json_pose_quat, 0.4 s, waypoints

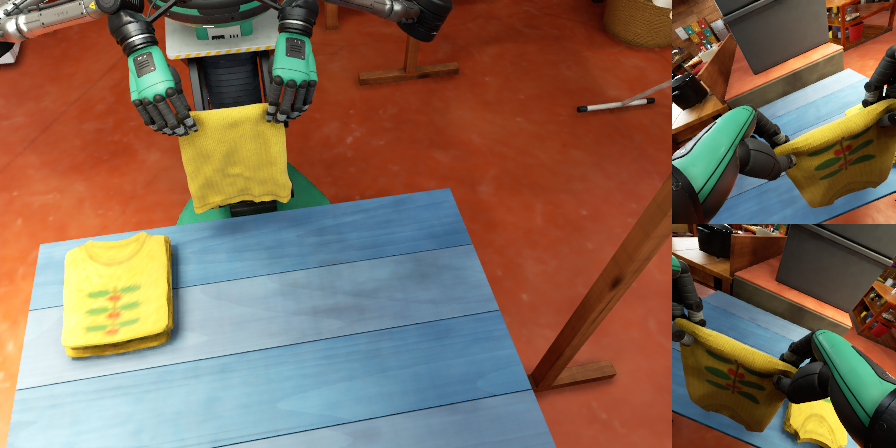R 483 -70 318, 16 33 -93, 99 0 17, 4, tips 17 41 123, 21 60 125, 4 59 125, -12 54 122, -28 56 109. L 489 76 321, 16 -32 -93, -98 0 -17, 3, tips 15 -35 125, 20 -53 126, 5 -53 126, -13 -48 122, -28 -49 109. Base. Camera 1261 41 988, -60 12 -79, 18 98 1
{"right": {"position": [0.483, -0.070, 0.318], "rotation": [0.058, -0.685, -0.705, -0.175], "gripper": 0.004, "thumb": [0.017, 0.041, 0.123], "index": [0.021, 0.060, 0.125], "middle": [0.004, 0.059, 0.125], "ring": [-0.012, 0.054, 0.122], "little": [-0.028, 0.056, 0.109]}, "left": {"position": [0.489, 0.076, 0.321], "rotation": [0.054, 0.685, -0.705, 0.176], "gripper": 0.003, "thumb": [0.015, -0.035, 0.125], "index": [0.020, -0.053, 0.126], "middle": [0.005, -0.053, 0.126], "ring": [-0.013, -0.048, 0.122], "little": [-0.028, -0.049, 0.109]}, "base": [0.000, 0.000, 0.000]}

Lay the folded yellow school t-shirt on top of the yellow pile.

{"right": {"position": [0.483, -0.071, 0.317], "rotation": [0.060, -0.685, -0.705, -0.176], "gripper": 0.000, "thumb": [0.018, 0.056, 0.117], "index": [0.021, 0.049, 0.122], "middle": [0.004, 0.054, 0.123]}, "left": {"position": [0.489, 0.075, 0.321], "rotation": [0.053, 0.685, -0.705, 0.174], "gripper": 0.000, "thumb": [0.017, -0.060, 0.116], "index": [0.020, -0.040, 0.121], "middle": [0.005, -0.044, 0.122], "ring": [-0.013, -0.047, 0.122]}, "base": [0.016, -0.101, 0.003]}
